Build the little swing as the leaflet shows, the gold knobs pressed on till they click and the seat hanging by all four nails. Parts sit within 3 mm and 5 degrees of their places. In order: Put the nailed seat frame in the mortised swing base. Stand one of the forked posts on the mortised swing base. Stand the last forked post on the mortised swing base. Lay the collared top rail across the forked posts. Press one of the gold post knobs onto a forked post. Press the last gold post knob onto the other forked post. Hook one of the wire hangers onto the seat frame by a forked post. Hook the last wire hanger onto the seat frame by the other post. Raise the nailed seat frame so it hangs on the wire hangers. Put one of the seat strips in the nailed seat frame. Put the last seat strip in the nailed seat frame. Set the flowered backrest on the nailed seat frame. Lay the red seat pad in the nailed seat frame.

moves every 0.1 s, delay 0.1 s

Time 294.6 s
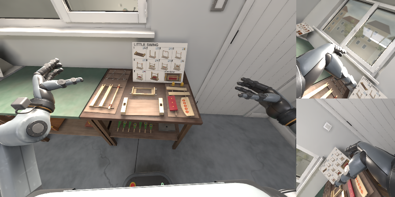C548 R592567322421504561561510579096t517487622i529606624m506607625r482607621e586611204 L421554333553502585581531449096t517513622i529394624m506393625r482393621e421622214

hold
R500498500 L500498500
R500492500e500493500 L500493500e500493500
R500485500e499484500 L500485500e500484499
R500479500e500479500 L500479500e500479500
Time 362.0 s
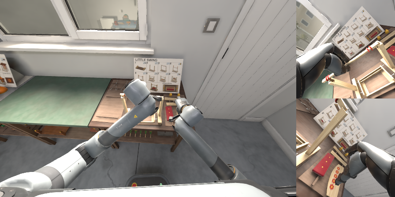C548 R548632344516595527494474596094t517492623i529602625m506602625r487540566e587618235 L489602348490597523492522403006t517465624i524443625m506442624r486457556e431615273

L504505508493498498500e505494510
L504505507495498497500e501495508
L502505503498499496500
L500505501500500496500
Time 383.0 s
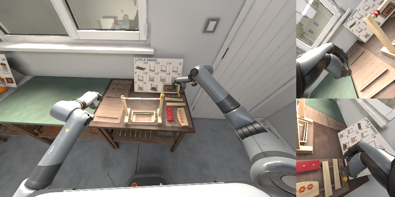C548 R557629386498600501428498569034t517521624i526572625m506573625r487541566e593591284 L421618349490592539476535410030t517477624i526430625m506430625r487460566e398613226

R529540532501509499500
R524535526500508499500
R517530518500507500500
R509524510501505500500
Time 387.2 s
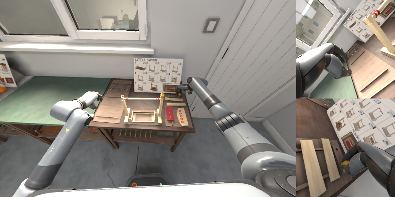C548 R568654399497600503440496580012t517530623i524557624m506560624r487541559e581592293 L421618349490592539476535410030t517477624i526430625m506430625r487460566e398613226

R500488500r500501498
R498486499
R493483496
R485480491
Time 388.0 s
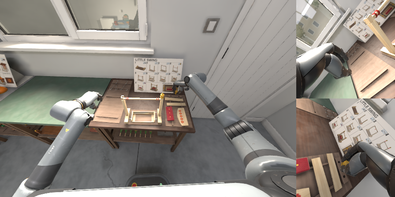C548 R551637390498600503440496580012t518530623i524556624m506560624r486543557e588596284 L421618349490592539476535410030t517477624i526430625m506430625r487460566e398613226

R452472475t502516495
R451472476500500500500
R451471478
R451471478
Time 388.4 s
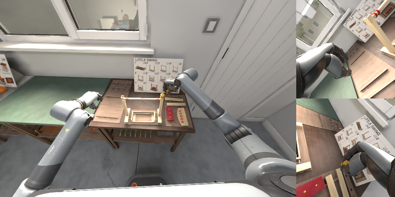C548 R530625380498600504440496580011t518530623i524556624m506560624r486543557e587599283 L421618349490592539476535410030t517477624i526430625m506430625r487460566e398613226

R451471479
R451472479
R451473478
R449474478500499500500
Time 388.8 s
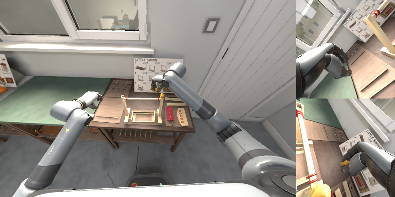C548 R508612370498600504440496580011t518530623i524556624m506560624r486543557e579599288 L421618349490592539476535410030t517477624i526430625m506430625r487460566e398613226

R449475478
R449476477
R448477476
R448478476e468489517
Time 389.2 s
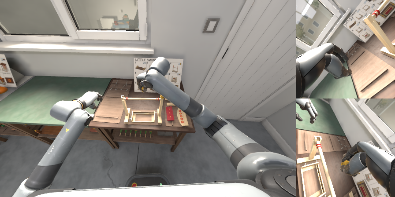C548 R485602361498600504439496579011t518530623i524556624m506560624r486543557e567597295 L421618349490592539476535410030t517477624i526430625m506430625r487460566e398613226

R450481477500500499500
R453485478
R462491482
R472497487t501513496i499493497m500493497
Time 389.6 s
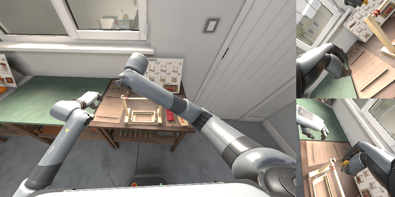C548 R465595352500600504439497579011t518530623i524556624m506560624r486543557e553592300 L421618349490592539476535410030t517477624i526430625m506430625r487460566e399613226

R484505492t501511497i499494498m500494497
R493509496t501510497
R498508499
R500503500m500494498
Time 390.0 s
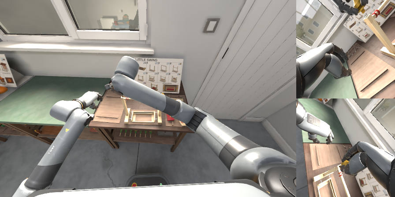C548 R460598350499600504439497579012t518530623i524556624m506560624r486543557e550593300 L421618349490592539476535410030t517477624i526430625m506430625r487460566e398613226

hold
hold
hold
R500501500
R501503500
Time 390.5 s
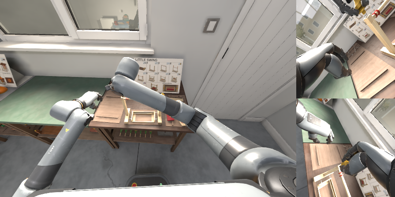C548 R460598350499600504439497579012t518530623i524556624m506560624r486543557e550593300 L421618349490592539476535410030t517477624i526430625m506430625r487460566e398613226

R501505499500499500500
R501506499
R500506499
R500506500
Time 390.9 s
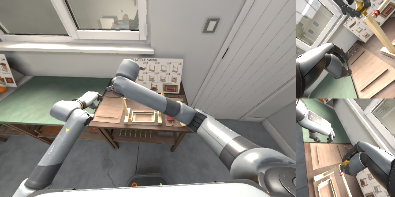C548 R461601350499600504438497579012t518530623i524556624m506560624r486543557e551594299 L421618349490592539476535410030t517477624i526430625m506430625r487460566e398613226

R499505500
R498505499
hold
R500501500
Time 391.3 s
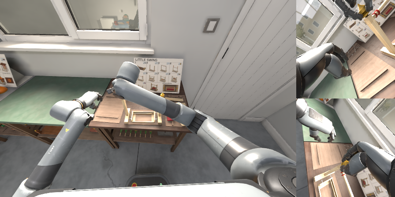C548 R460603349499600504438497579012t518530623i524556624m506560624r486543557e551595298 L421618349490592539476535410030t517477624i526430625m506430625r487460566e398613226

hold
hold
R500502500t501517495i499492497m500492496
R500504500t502519494i499490496m500490495
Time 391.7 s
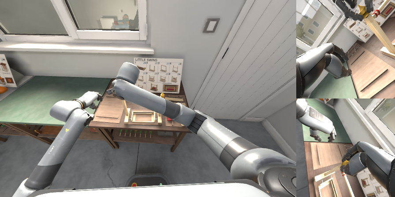C548 R460603349499600504438497579012t518530623i524556624m506560624r486543557e551595298 L421618349490592539476535410030t517477624i526430625m506430625r487460566e398613226

R500506500t502520493i499489496m500489495
R500508500500500500500t502522493i499489496
R501509500t502524491i499487495m500487494
R501510500t503527489i499486494m500486493
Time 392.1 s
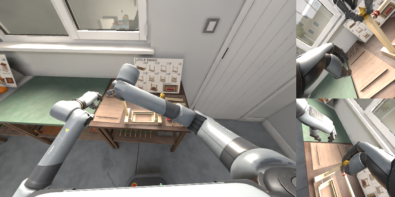C548 R460604350498600505438495579011t518530623i524556624m506560624r486543557e551596298 L421618349490592539476536410030t517477624i526430625m506430625r487460566e398613227

R500511501t503528489i499485494m500485493
R500511501
hold
R501511500
hold
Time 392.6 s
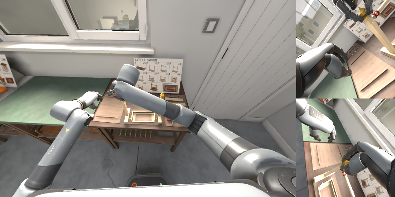C548 R460604350498600505438495579010t518531623i524555624m506560624r486543557e551596298 L421618349490592539476536410030t517477624i526430625m506430625r487460566e398613227

hold
Lt500501500i500498500m500501499
Lt500508501i501490502m500509494
Lt500521501i502477502m500521478
Lt500530499i503471499m500522465
Lt500527497i502476497m500515461
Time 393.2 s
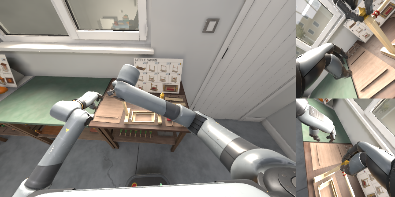C548 R460604350498600505438495579010t518531623i524555624m506560624r486543557e551596298 L421618349490592539476536410044t517491625i527413627m506447609r487460566e398613227

Lt500517497m500506476
Lm500501488
Lm500500495
hold
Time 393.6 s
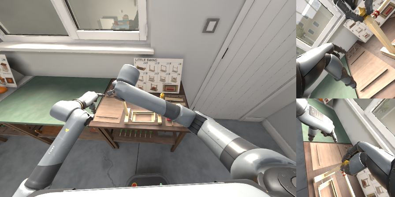C548 R460604350498600505438495579010t518531623i524555624m506560624r486543557e551596298 L421618349490592539476536410071t517513622i529395624m506456577r487460566e398613227

Le491493499
Le475479499
Le465469500
Le465465502
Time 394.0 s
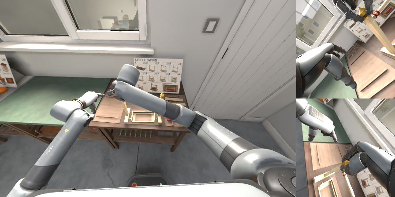C548 R460604350498600505438495579010t518531623i524555624m506560624r486543557e551596298 L421618349490592539476535410071t517513622i529395624m506456575r487460566e389605227

L500501502e468463503
L500500502e472461505
Le475461506
Le478460508
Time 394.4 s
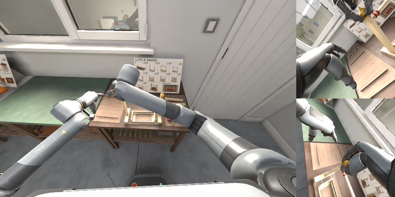C548 R460604350498600505438495579010t518531623i524555624m506560624r486543557e551596298 L421618349490592539476535410071t517513622i529395624m506456575r487460566e377589229

Le482460509
Le485460510
L500501502e488462511
Le491465511
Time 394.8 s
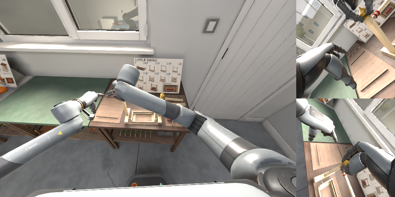C548 R460604350498600505438495579010t518531623i524555624m506560624r486543557e551596298 L421618349490592538476535410071t517513622i529395624m506456575r487460566e370572234

L500501502500500500500e494467512
Le497478509
hold
hold
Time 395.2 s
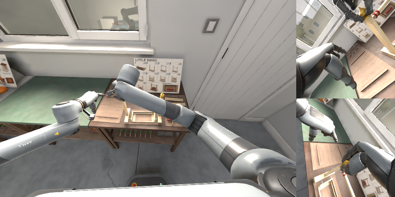C548 R460604350498600505438495579010t518531623i524555624m506560624r486543557e551596298 L421618349490592539476535410071t517513622i529395624m506456575r487460566e368563237

R499501501500500500500
hold
hold
R501501500
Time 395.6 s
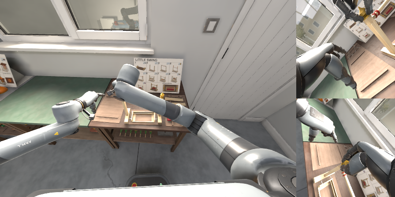C548 R460604350498600506439495579010t518531623i524555624m506560624r486543557e552596298 L421618349490592538476535410071t517513622i529395624m506456575r487460566e369562236

hold
hold
hold
R500500500
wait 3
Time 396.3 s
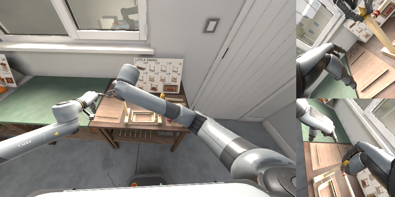C548 R460604350498600505438495579010t518531623i524555624m506560625r486543557e552596298 L421618349490592538476535410071t517513622i529395624m506456575r487460566e369562237

hold
Rt501515496i499493497m500492497 Lt500495502i499510502
Rt500499500i500499500m500499500 Lt500489502i498515502
Ri500501500m500501500 Li499514499
Rt500499500i500502500m500502500 Lt500490500i499510494
Rt500499500i500502500m500503500 Lt500490496i499510488
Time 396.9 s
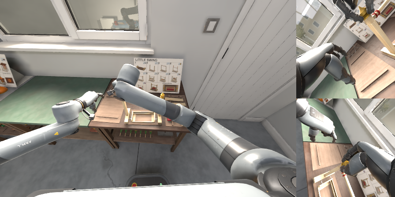C548 R460604350498600505438495579014t518528623i524557625m506561625r486543557e552596298 L421618349490592538475535410050t517501624i527413623m506456575r487460566e369562237

Rt500498500i500503500m500503500 Lt500489491i499511486
Rt500492500i501513500m500509500r500499504 Lt500488485i499510490
Rt500490500i501515500m500509500r500499505 Lt500490487
Rt499495500i501511500r500499505 Lt500490493
